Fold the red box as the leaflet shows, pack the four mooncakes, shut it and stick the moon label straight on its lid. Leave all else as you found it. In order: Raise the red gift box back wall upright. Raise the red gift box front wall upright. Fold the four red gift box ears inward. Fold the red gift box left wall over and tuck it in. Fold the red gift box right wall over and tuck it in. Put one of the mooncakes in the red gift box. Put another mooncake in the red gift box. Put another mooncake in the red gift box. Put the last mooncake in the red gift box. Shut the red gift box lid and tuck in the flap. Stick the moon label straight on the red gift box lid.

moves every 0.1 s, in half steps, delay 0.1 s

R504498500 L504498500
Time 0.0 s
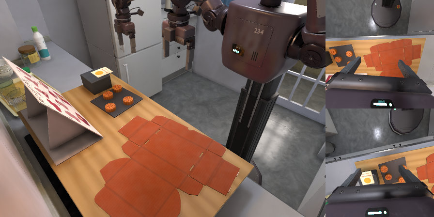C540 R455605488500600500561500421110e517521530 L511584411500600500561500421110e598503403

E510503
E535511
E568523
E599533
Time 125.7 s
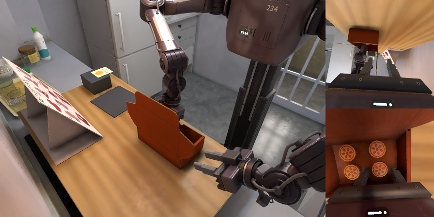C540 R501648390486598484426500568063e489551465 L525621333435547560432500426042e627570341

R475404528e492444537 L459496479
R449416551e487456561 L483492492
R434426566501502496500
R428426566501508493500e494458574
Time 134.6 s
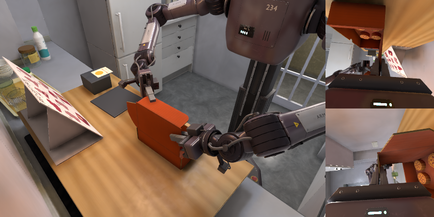C540 R491607382528495404494600493002e493577517 L507621356436548560432500427006e621580346

R497524494449502548500
R496522493452502545500
R499518493460502537500
R504506499496504504500
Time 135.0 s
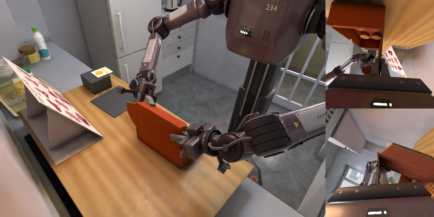C540 R490611381534470411464584459002e496589506 L507621356436547560432500427006e621580346

R507492504534502472500
R507484507549502456500e482440547
R507484507551502455500e484440538
R504484504547502459500
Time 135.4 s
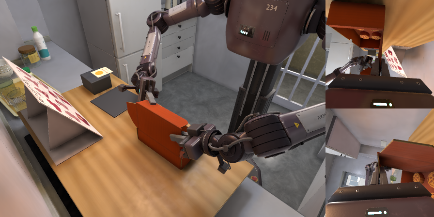C540 R491608382528491404489599488002e493578516 L507621356435547560432500427006e621580346

R501488501540502466500
R503494500523502480500
hold
hold
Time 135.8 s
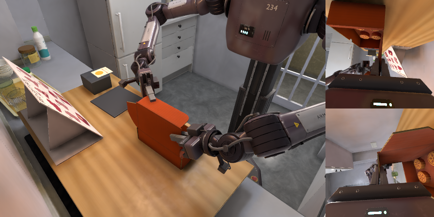C540 R491606382527504404505600506002e492573519 L507621356435547560432500427006e621580346

R503504500501500499540
hold
hold
hold
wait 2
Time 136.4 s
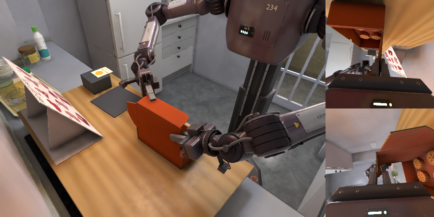C540 R491607382527505404506600507027e492573519 L507621356435547560432500427006e621580346

hold
hold
R500496506
R479492524
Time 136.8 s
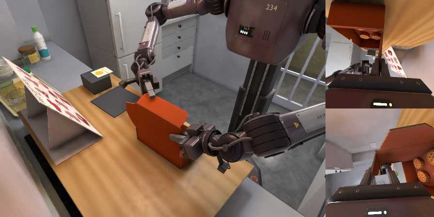C540 R491607382527504404506600506042e492573519 L507621356435547560432500426006e621580346

R455490542501500499500
R436494558508500492500
R431502561518498482500
R441514548533496467500
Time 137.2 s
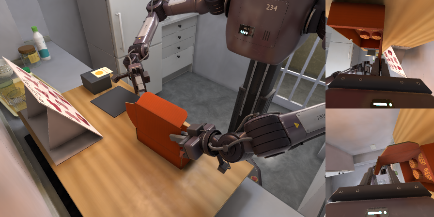C540 R480606392528508404511599511042e493569524 L507621356435547560432500426006e621580346

R455526534542496458500
R463530525548496455500
R467530521550494453500
R467528513550494453500
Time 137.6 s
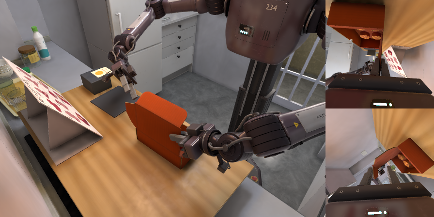C540 R468613400539530413543578546042e491565521 L507621356435547560433500426006e621580346

R466528503550496453500
R467524479548498455500e466474373
R467520459545498458500e475464342
R472510458537498469500e492468347
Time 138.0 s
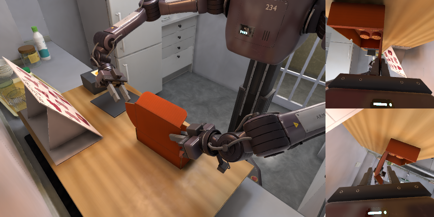C540 R460619396554542427563537568042e484560495 L507621356435547560432500426006e622580346

R480504466527500479500e506484376
R484504473521502484500e518502391
R486504475520502483500e528520390
R487504473520500483500e542542387
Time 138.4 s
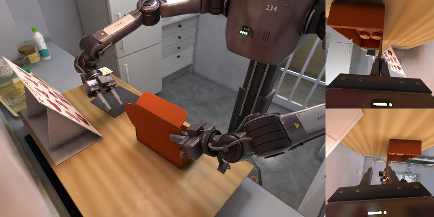C540 R454620389561546435567514573042e487559472 L507621356435547559433500426006e622580346

R510504465517498486500e540542409
R540502455514498489500e528526446
R552502473507502493500e500492497
R557500506503502497500
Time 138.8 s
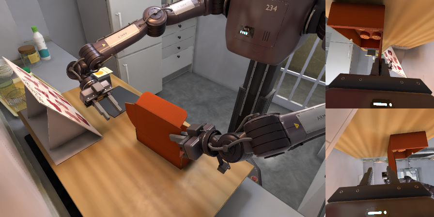C540 R459621380566547441567500574042e491562462 L507621356435547560433500426006e622580346

R551496534
R548498545
R549498535
R557498517
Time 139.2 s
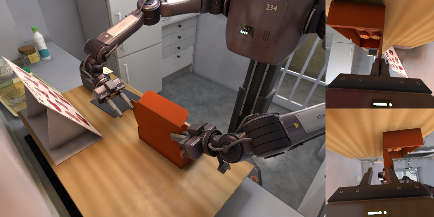C540 R468621386565547440568500573042e486557476 L508621357437547562430500428006e621580346

R559498494500498500500
R557498477
R548498463
R537500455
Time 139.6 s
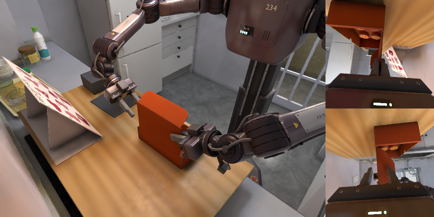C540 R480621383565547441567500574042e485559484 L507620356435547560432500426006e621580346

R524498465
hold
hold
R503500503
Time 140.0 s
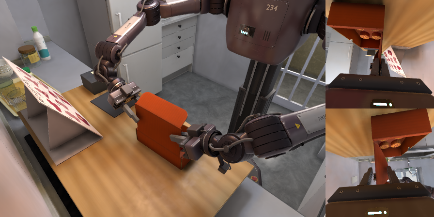C540 R482621378565547441567500574042e485560481 L507621356435547559433500426006e622580346

R504500501500500500460
R504500501500500500460
R503498500500500500460
R503498500500500500461
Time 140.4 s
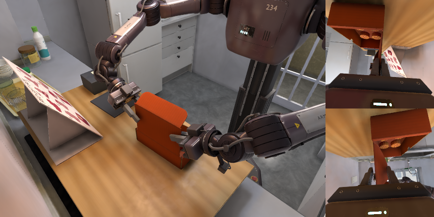C540 R482621379566547441567500574032e485560481 L507621356435547559433500426006e622580346

hold
hold
hold
hold
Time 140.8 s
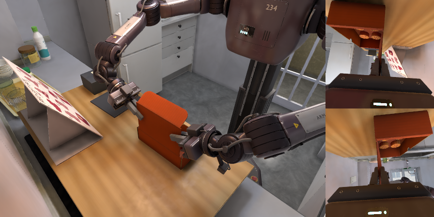C540 R482621379567547442566500575006e485560480 L507621356436547561431500427006e621579346

hold
hold
R503498503500506500540
R503498506500506500540
R504498507500504500540
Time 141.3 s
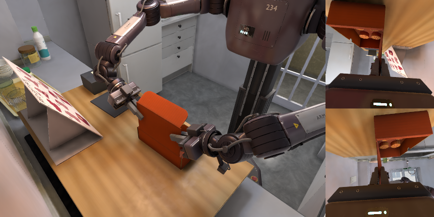C540 R483621379566547442566500575005e485560480 L507621356436547561431500428006e621579346

R506498508500504500540
R507498510500504500536
R507498510
R504498510
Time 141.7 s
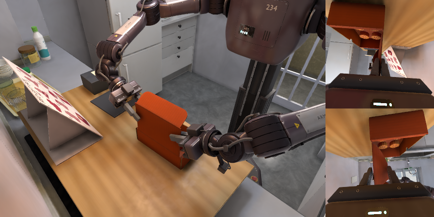C540 R483621381565547441567500574045e485560484 L507621356435547560433500426006e622580346

R496500516
R483500528
R469494540499500501500 L503498503
R469472542493500507500 L506498506494500506500
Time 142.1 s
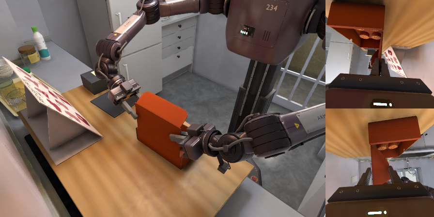C540 R479620386565547440568500574050e484559487 L507621356435547560432500426006e622580346

R480448542487500513500 L510500510489500511500
R499432538490498518500 L514500514484500516500
R517434531503498523500 L517502517480500520500
R547452518525500525500 L518504516477500523500
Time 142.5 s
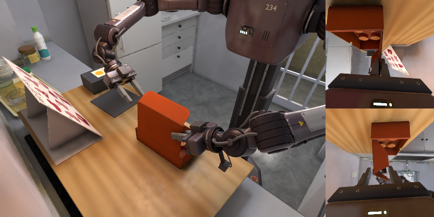C540 R477608394559552438566513574050e484553500 L509621359430547554433484427006e630583346

R571474508548500528500 L517506514477500523500
R579482506559500531500 L517508514476500524500
R579484506561502530500e503434426 L517510514475500525500
R578492499551502525500e510438414 L518512516475500525500
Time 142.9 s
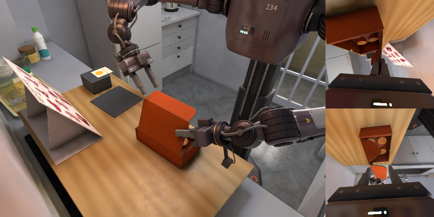C540 R493603396543583465566497575050e484540494 L512622362422544545439459433006e641587348

R578502484540500520500e517446404 L520514517473500527500
R581522459523500511500e517474407 L518518518469502531500
R581540439e516502417 L517520520467502533500
R568548443e513522431 L514516517476500524500
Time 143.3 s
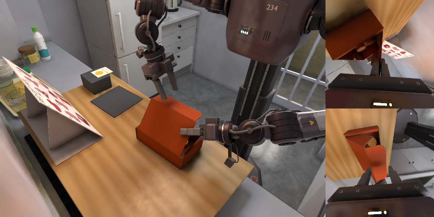C540 R510608388534592482567489574050e487534475 L516626365413534536451432446006e651591351

R554544458500500500500 L508510511484500516500
R541538470 L504506507492500508500
R530532482 L503504506496500504500
R516518490
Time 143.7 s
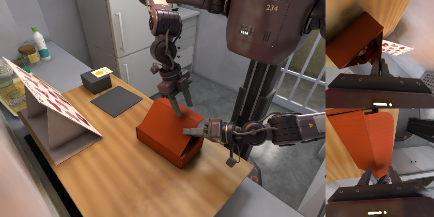C540 R519616380534592483567489574050e489538467 L517627367411531533456424452006e654592352

hold
hold
hold
hold
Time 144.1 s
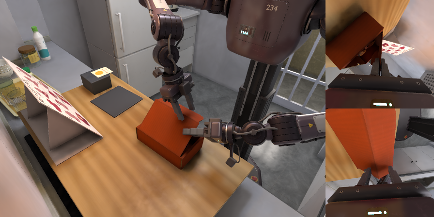C540 R520618379534592482567489573050e489540466 L517627367411531532456424452006e654592352

hold
R500498503
R499498504
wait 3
R499508501500496500500
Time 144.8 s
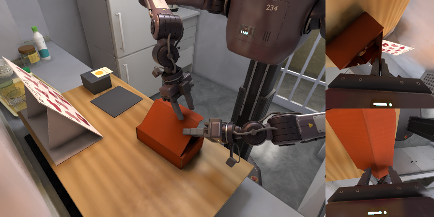C540 R520617379534592482567489574050e489539466 L517627367411531532456424452006e654592352

R496520501500492500500 L500500503500502503500
R497528500500492500500 L501502504
R494530497497496503500 L501502504499500504500
R494530497487498510500 L501502504497500506500
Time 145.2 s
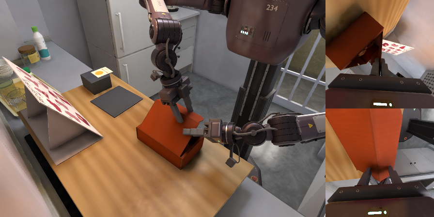C540 R519621379535592484564489576050e490541464 L517628367411531533457423454006e654592352

R494528497477500520500 L503500506499500507500
R492520497465500530500 L503498506499500507500
R493514496453500538500e480512562 L501500507497500508500
R497512500449500542500e483516565 L504504510492502511500
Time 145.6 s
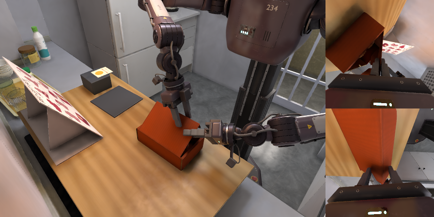C540 R517626377519591464562517577050e486544475 L518629367409529530460419457006e655593353

R503514506449500540500e486528557 L507508513486502517500
R504518507459502533500 L508512511483502520500
R506520508472502523500 L507514510482502521500
R506524508 L507516510482502521500
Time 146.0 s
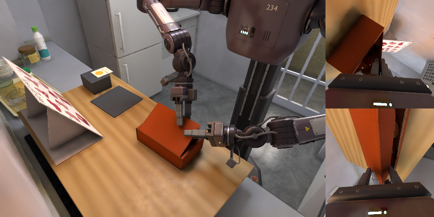C540 R518629378498579438553553566050e484548483 L518631368407523528468411467006e657594355

R504522507 L506514508484502518500
R503514503
hold
L504500504500502503500
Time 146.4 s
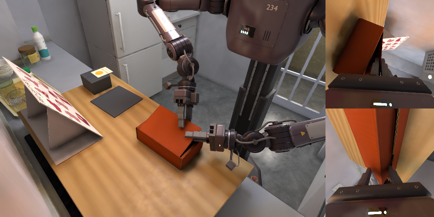C540 R519633379494575434551559563050e484552485 L519634369405516526478405477006e657597357

hold
hold
L503500503501502501519
L501498504
hold
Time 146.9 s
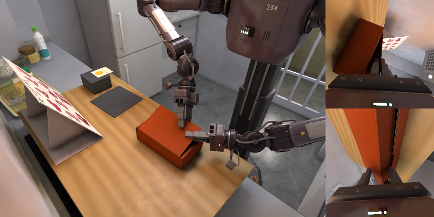C540 R519633379494575434551559563050e484552485 L519634369405516526478405478006e657597357

L503496503
L504496499
L507496496
L520496483
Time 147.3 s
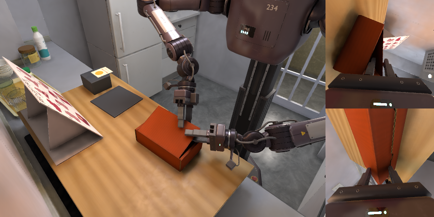C540 R519633379494575434551559562050e484552485 L519633369405515527479405477025e658596357

L534498469
L542498463
L544494462501500499500
L548480455508500492500
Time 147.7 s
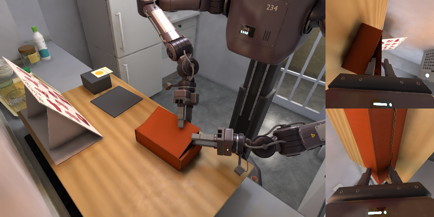C540 R519633379494575434551559562050e484552485 L527633362405515527479405477025e664591356

L551466446517500486500
L545460452520500483500
L535464462517500483500
L518478479510500490500
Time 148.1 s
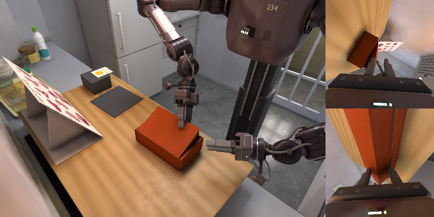C540 R519633379494575434551559562050e484552485 L536627352406521528470410467025e670583354

hold
L500498503
L500498503500500500500
hold
R501498504501500499500
